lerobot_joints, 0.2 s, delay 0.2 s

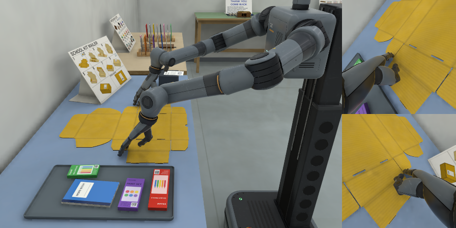R joints 49 39 -53 78 55 -70 25, 644 -165 879, -32 -10 -94, 89 29 -34, 47, tips 45 82 85, 33 138 103, 6 152 102, -22 144 97. L joints 61 60 -78 78 82 -52 15, 639 313 876, -32 10 -94, -90 28 34, 50, tips 33 -81 93, 33 -143 96, 6 -153 101, -22 -144 97. Torso joints 714. Base. Camera 547 1212 1470, 1 -90 -44, -100 -1 0
{"right_j1.pos": 48.8, "right_j2.pos": 38.7, "right_j3.pos": -52.9, "right_j4.pos": 78.3, "right_j5.pos": 54.8, "right_j6.pos": -70.4, "right_j7.pos": 24.8, "right_grip.pos": 49, "right_thumb_x.pos": 44.7, "right_thumb_y.pos": 81.9, "right_thumb_z.pos": 85.2, "right_index_x.pos": 32.7, "right_index_y.pos": 137.8, "right_index_z.pos": 102.6, "right_middle_x.pos": 5.6, "right_middle_y.pos": 152.5, "right_middle_z.pos": 101.5, "right_ring_x.pos": -21.8, "right_ring_y.pos": 143.8, "right_ring_z.pos": 97.2, "left_j1.pos": 60.7, "left_j2.pos": 60.3, "left_j3.pos": -77.7, "left_j4.pos": 77.8, "left_j5.pos": 81.7, "left_j6.pos": -51.7, "left_j7.pos": 14.8, "left_grip.pos": 52, "left_thumb_x.pos": 32.7, "left_thumb_y.pos": -81.4, "left_thumb_z.pos": 93.4, "left_index_x.pos": 33.4, "left_index_y.pos": -142.9, "left_index_z.pos": 95.8, "left_middle_x.pos": 5.6, "left_middle_y.pos": -153.0, "left_middle_z.pos": 100.6, "left_ring_x.pos": -21.9, "left_ring_y.pos": -143.9, "left_ring_z.pos": 96.6, "t1.pos": 713.8, "forward.pos": 0.0, "left.pos": 0.0, "turn_left.pos": 0.0}

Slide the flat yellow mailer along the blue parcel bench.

{"right_j1.pos": 48.7, "right_j2.pos": 37.9, "right_j3.pos": -53.3, "right_j4.pos": 76.8, "right_j5.pos": 54.5, "right_j6.pos": -69.4, "right_j7.pos": 24.4, "right_grip.pos": 51, "right_thumb_x.pos": 44.7, "right_thumb_y.pos": 82.1, "right_thumb_z.pos": 85.1, "right_index_x.pos": 32.9, "right_index_y.pos": 144.0, "right_index_z.pos": 96.2, "right_middle_x.pos": 5.6, "right_middle_y.pos": 152.3, "right_middle_z.pos": 103.5, "right_ring_x.pos": -22.3, "right_ring_y.pos": 143.6, "right_ring_z.pos": 97.4, "left_j1.pos": 60.2, "left_j2.pos": 59.1, "left_j3.pos": -77.9, "left_j4.pos": 76.3, "left_j5.pos": 81.5, "left_j6.pos": -51.1, "left_j7.pos": 14.3, "left_grip.pos": 51, "left_thumb_x.pos": 32.7, "left_thumb_y.pos": -81.5, "left_thumb_z.pos": 93.6, "left_index_x.pos": 33.4, "left_index_y.pos": -144.5, "left_index_z.pos": 95.0, "left_middle_x.pos": 5.6, "left_middle_y.pos": -149.6, "left_middle_z.pos": 104.8, "left_ring_x.pos": -21.4, "left_ring_y.pos": -144.0, "left_ring_z.pos": 96.6, "t1.pos": 713.5, "forward.pos": 0.0, "left.pos": 0.0, "turn_left.pos": 0.0}
